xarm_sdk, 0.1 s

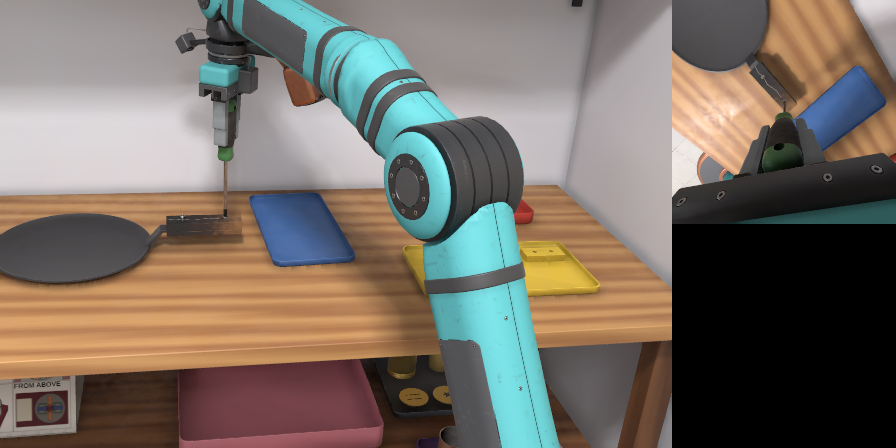R 722 476 198, 0 3 -100, 97 -24 0, 32. Camera -545 247 636, 91 3 -42, 6 -100 6
arm.set_servo_cartesian([721.9, 475.9, 198.2, -179.8, -1.6, 75.9])
arm.set_gripper_position(244)

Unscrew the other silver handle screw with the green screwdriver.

arm.set_servo_cartesian([723.0, 476.1, 195.5, -179.7, -1.6, 112.4])
arm.set_gripper_position(169)
